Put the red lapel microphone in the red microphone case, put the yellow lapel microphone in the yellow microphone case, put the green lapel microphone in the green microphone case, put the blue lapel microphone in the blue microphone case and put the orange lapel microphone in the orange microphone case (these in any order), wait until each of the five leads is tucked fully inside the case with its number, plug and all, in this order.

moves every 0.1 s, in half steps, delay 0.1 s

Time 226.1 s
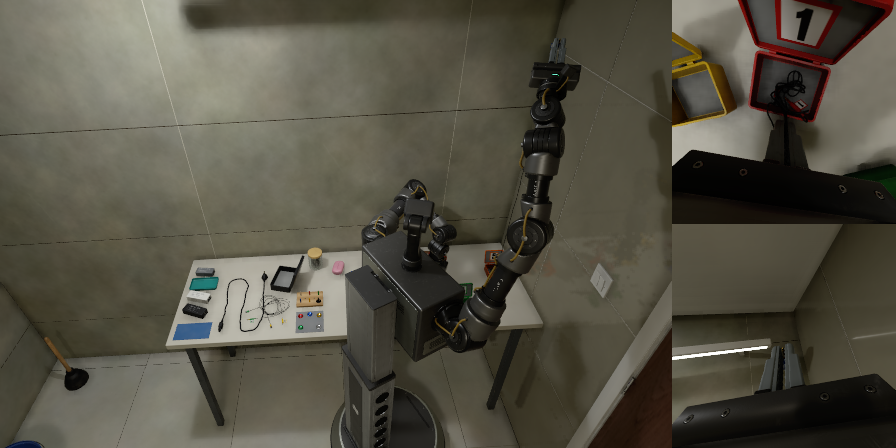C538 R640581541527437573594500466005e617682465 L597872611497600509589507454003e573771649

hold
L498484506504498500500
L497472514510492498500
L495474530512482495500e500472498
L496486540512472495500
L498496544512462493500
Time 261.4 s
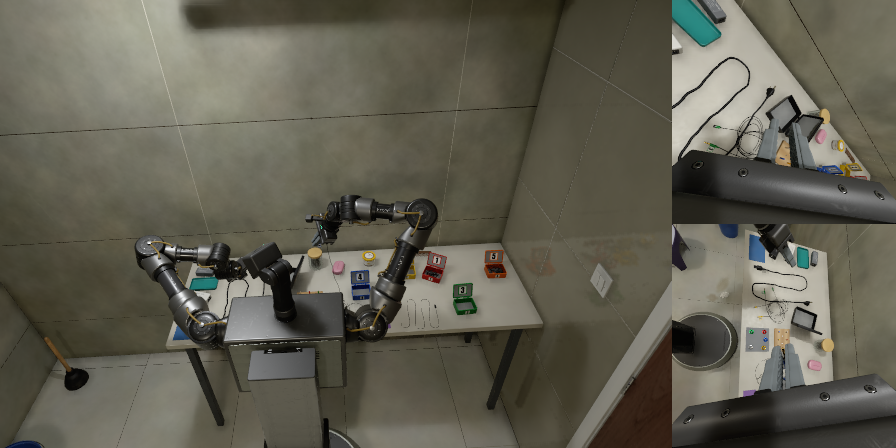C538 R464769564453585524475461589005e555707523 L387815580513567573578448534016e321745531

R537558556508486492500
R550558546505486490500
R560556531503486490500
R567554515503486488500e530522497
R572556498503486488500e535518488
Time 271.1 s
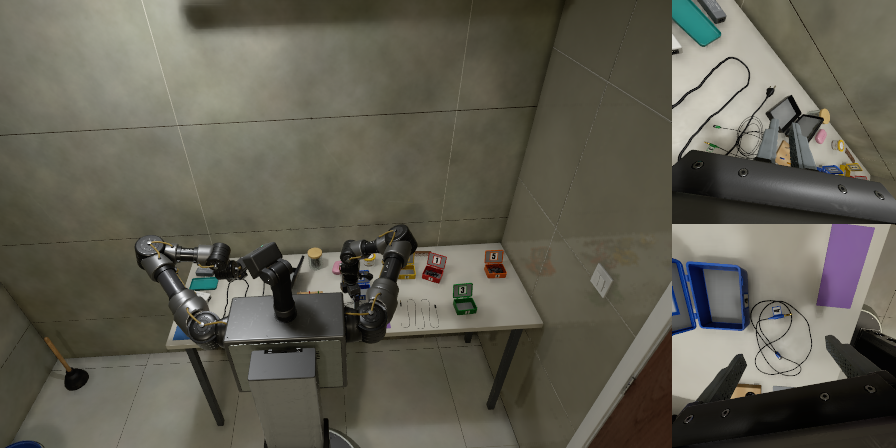C538 R499863572500600500542500409110e546759554 L387815581513567573578448534016e321745531

R498498500
hold
hold
R502520498506500502500
R504540496510500503500
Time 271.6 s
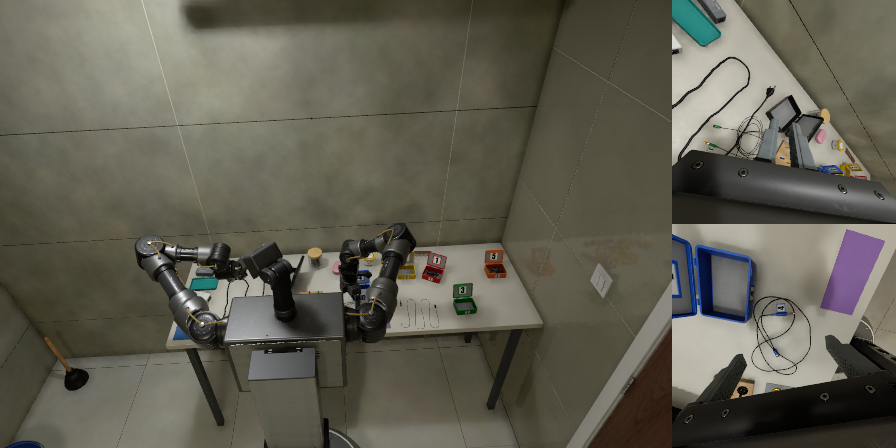C538 R499863572500600500547501412110e546760554 L387815581513567573578448534016e321745531

R506554496508500504500
R504554498506500504500
R502548498
R500534500502500502500
R498518500e506522498
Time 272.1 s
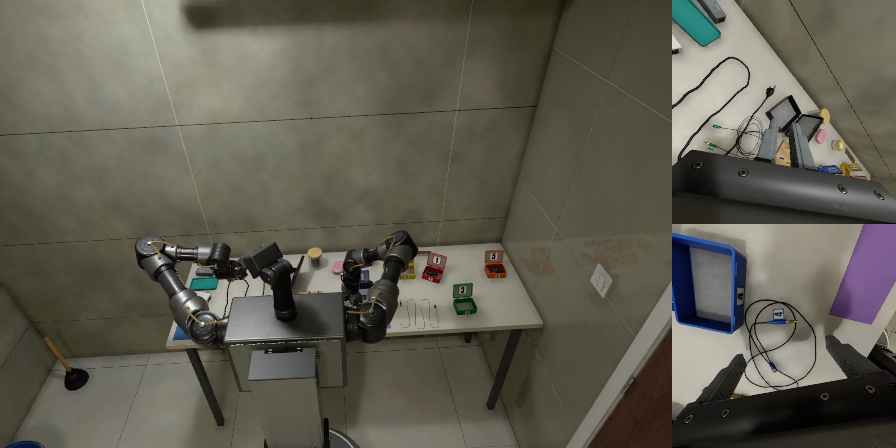C538 R499876571497600506547507412110e548770554 L387815581513567573578448534016e321745531

R500506500
hold
hold
hold
R498504500
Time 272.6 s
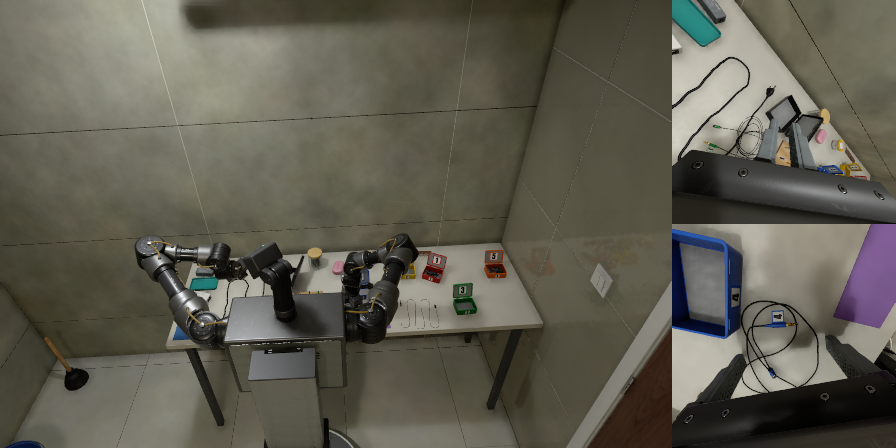C538 R499877572497600506547507412110e549771554 L387815580513567573578448534016e321745531

R500508500
R500510498
R500510500
R500500500
hold
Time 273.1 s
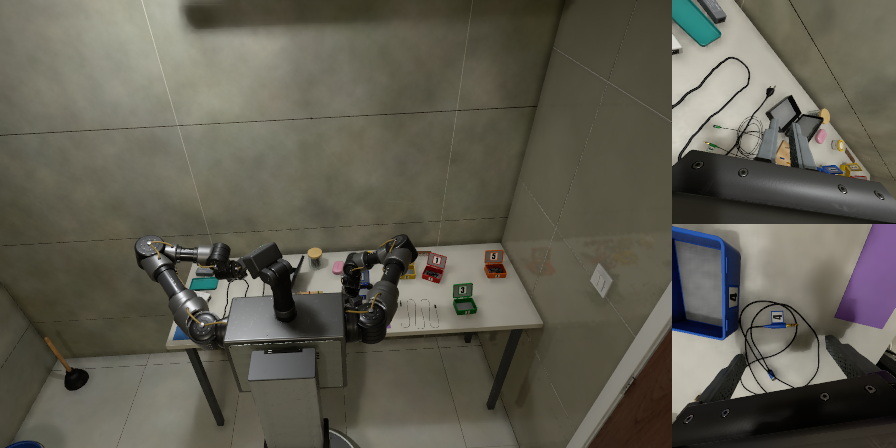C538 R499879571497600506547506412110e548772554 L387815580513567573578448534016e321745531

hold
hold
hold
hold
R496500506
R493502512498500498500
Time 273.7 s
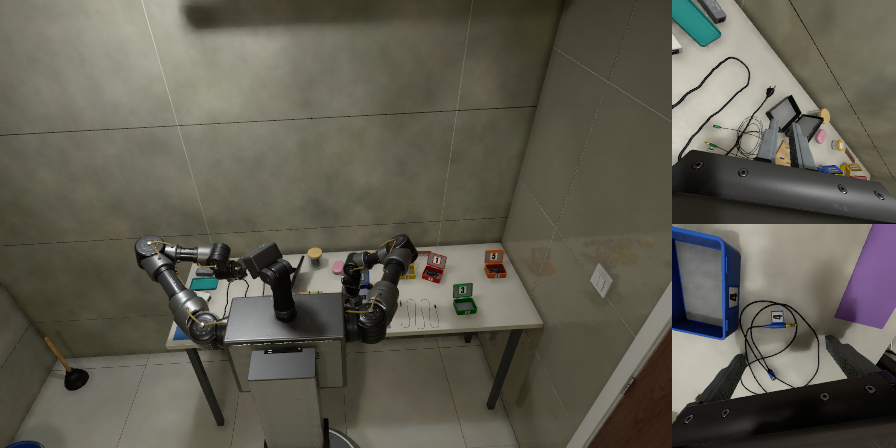C538 R499879572497600506547507412110e548772554 L387815580513567573578448534016e321745531

R493504512494500496500
R496506506490500495500
R500504502492500496500
hold
hold
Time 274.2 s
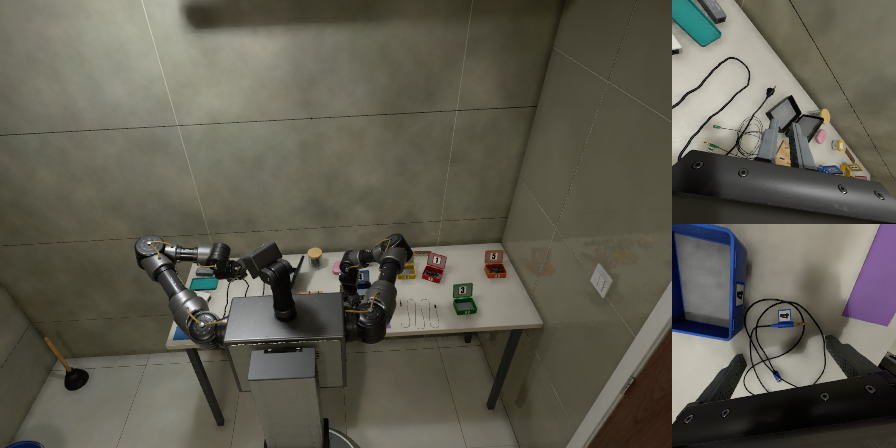C538 R498880573500600500547500412110e544773555 L387815581513567573578448534016e321745531

hold
hold
R498500500
R498504500
R500506500
R500500500
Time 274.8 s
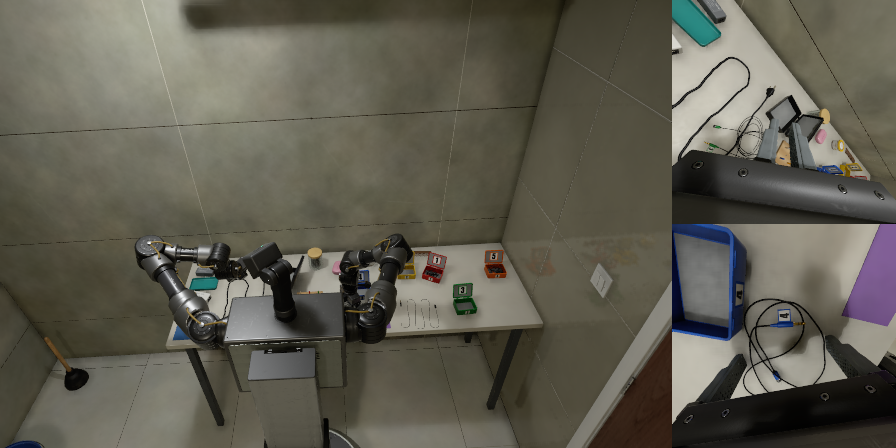C538 R498880573500600500547500412110e544773556 L387815580513567573578448534016e321745531

hold
hold
hold
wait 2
R502500498500500500460
R502500498500500500460
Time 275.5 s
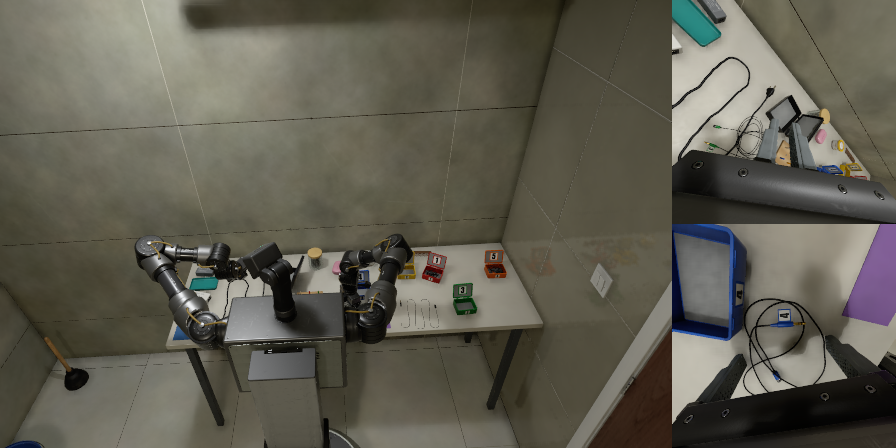C538 R498880573500600500547500412110e544773555 L387815580513567573578448534016e321745531

R500500500500500500460
R500500500500500500460
R500500500500500500490
R500500500500500500490
R500500500500500500490
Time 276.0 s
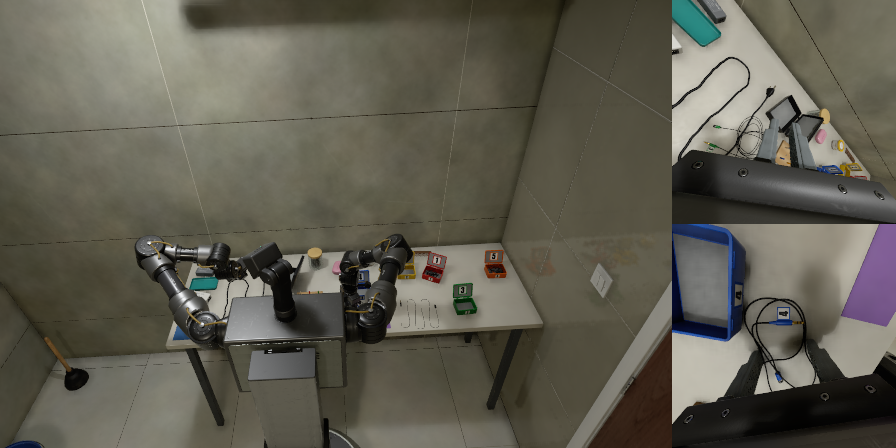C538 R498880573500600500547500412064e544773555 L387815580513567573578448534016e321745531

R500500500500500500490
R500500500500500500490
R500500500500500500490
R500500500500500500490
R500500500500500500490
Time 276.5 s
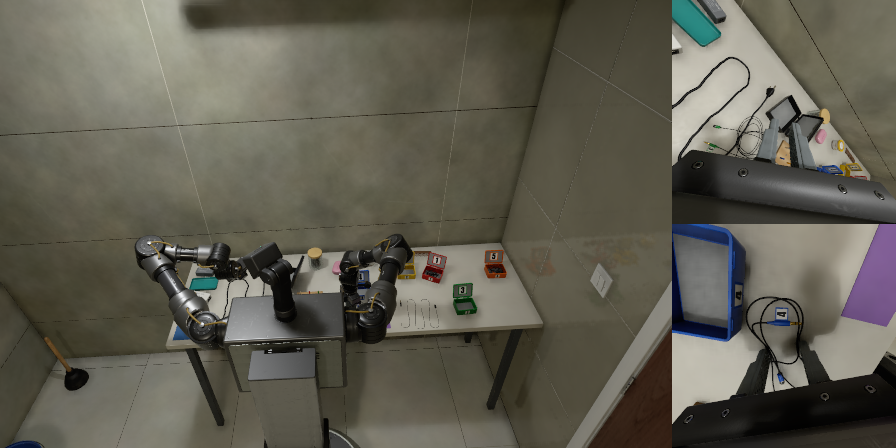C538 R498880573500600500547500412040e544773555 L387815580513567573578448534016e321745531

R500498500500500500490
R500498500500500500490
R500500500500500500490
R500500500500500500490
R500500500500500500490
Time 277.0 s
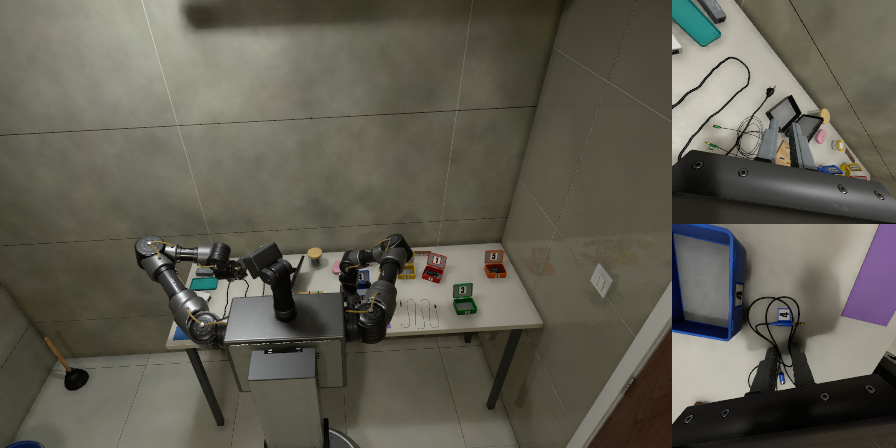C538 R498880573500600500547500412012e544773555 L387815580513567573578448534016e321745531

R500500500500500500494
hold
hold
hold
hold
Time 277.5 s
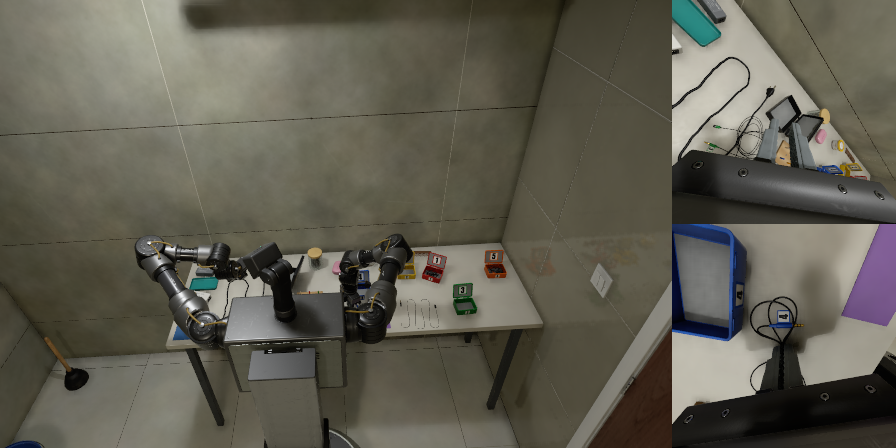C538 R498880573500600500547500412003e544773555 L387815580513567573578448534016e321745531

R500500498500500500496
hold
R500500500500500500505
R500498500
R500482500
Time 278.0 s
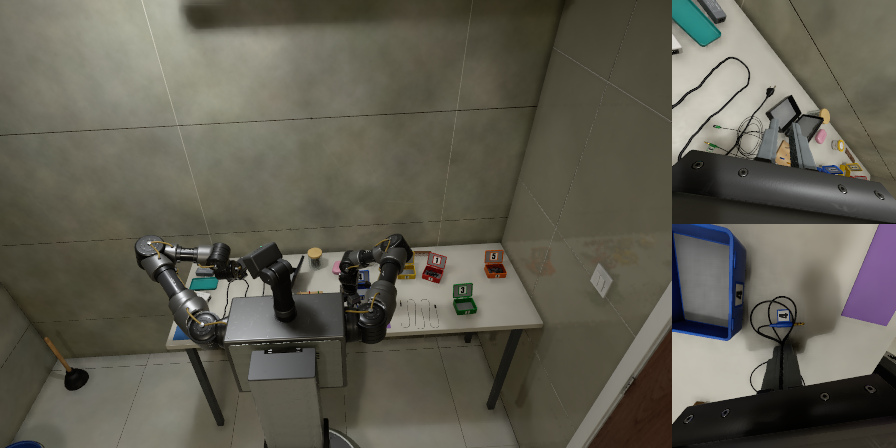C538 R498879573500600500547500412004e544773555 L387815580513567573578448534016e321745531

R500464500500500500497
R500452500
R500450498
R500450498500500500505
R500450500
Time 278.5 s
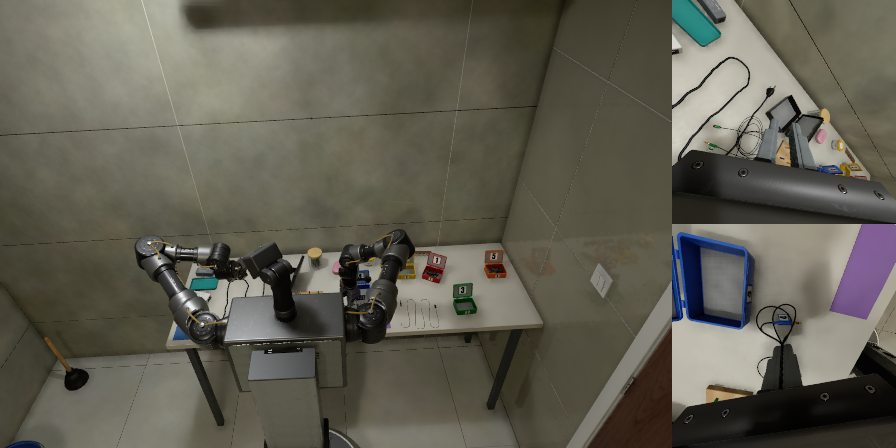C538 R498868573500600500547501412002e546765555 L387815580513567573578448534016e321745531

R502460500
R500478500500500500497
hold
R500500500500500500504
R500500500
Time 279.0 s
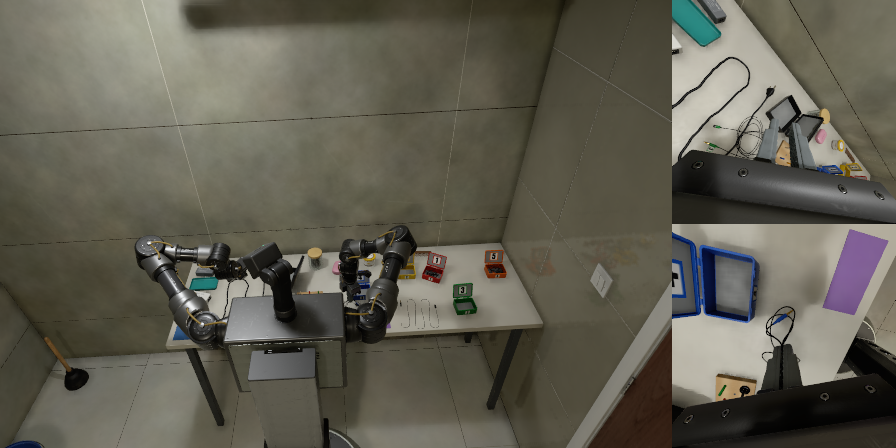C538 R498863573500600501547501412002e547762554 L387815580513567573578448534016e321745531

R500496500
R500484500
R500470502
R500458502
R500452500
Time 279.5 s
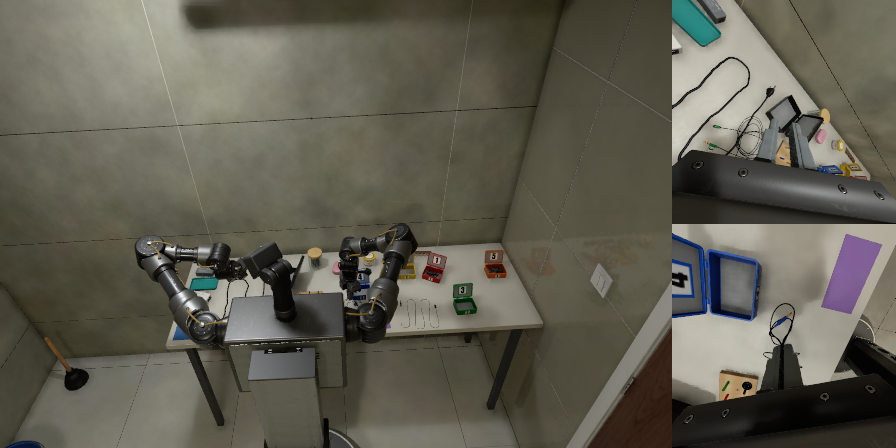C538 R498857573499600501547501412003e548758553 L387815581513567573578448534016e321745531

R500448500498496500500
R500448502500492500500
R502440506500486498500
R504432508502476498500
R505424512502460500500e503440482
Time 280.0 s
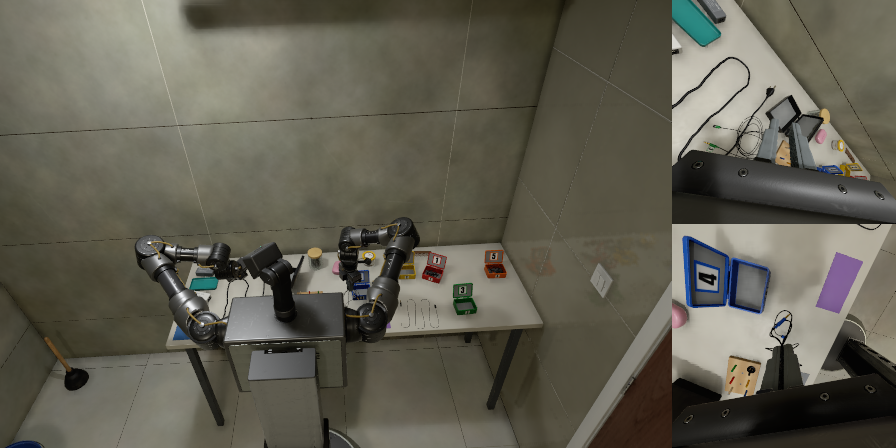C538 R499842575500600501556501417003e549748551 L387815581513567573578448534016e321745531

R509424516504446500500e501440480
R509440520504436500500e501452482
R509464520504432498500
R509482522504430498500
R509492522504432498500
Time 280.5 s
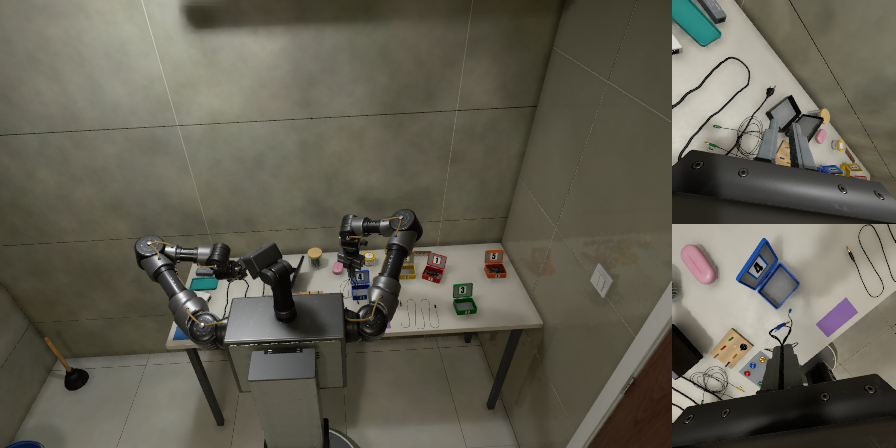C538 R501829579499600504592502460003e550737547 L387815580513567573578448534016e321745531

R511496521506432496500
R511500519506432496500
R509500520506432496500e496486496
R509500522506432496500
R509498522506430494500
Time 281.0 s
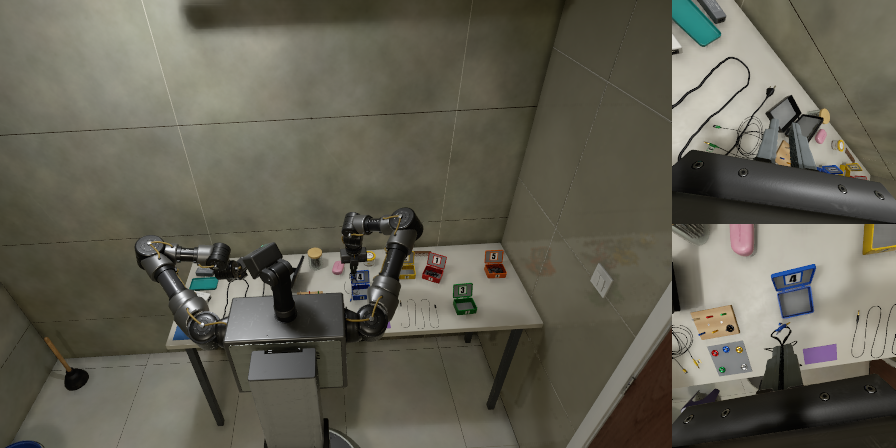C538 R503829585499600508598499521003e549734546 L387815580513567573578448534016e321745531

R509500520506432494500
R509500520506432494500
R511500519506432494500e504504500
R509498522506430492500e506508502
R509500522506430492500
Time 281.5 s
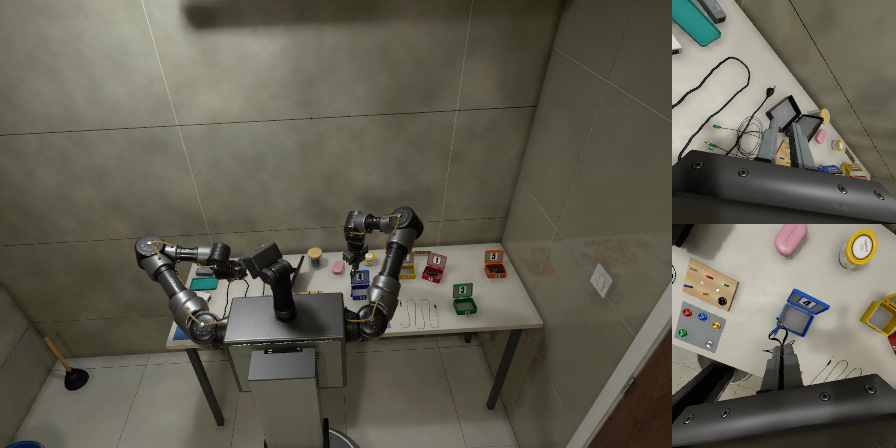C538 R506829590499599512567491574003e550735546 L387815580513567573578448534016e321745531

R509504522506432492500
R509506520505432490500e506514502
R509510520505432490500
R511514519503436490500
R509514518504448492500
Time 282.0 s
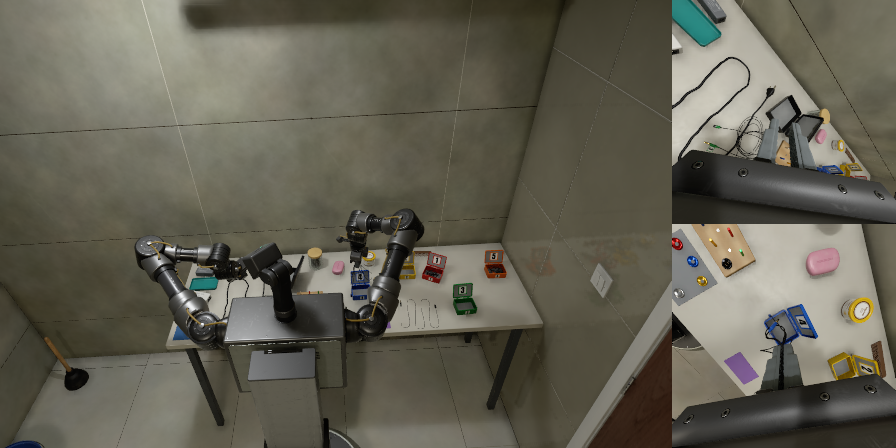C538 R508831596499599516512484598003e550737546 L387815580513567573578448534016e321745531

R505512512504460494500
hold
R502502500502492498500
hold
R500500500500500500500
